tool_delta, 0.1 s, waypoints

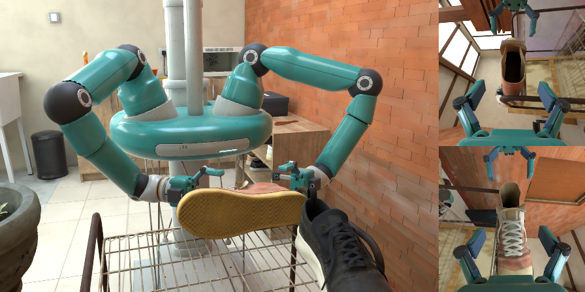R 5 345 766, 94 -4 -34, 1 -99 14, 96. L 153 352 808, -65 -11 -75, -1 99 -14, 96. Camera 1057, 0 28 96, 100 1 0

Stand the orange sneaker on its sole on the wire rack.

R497498529 L499500534500500500500
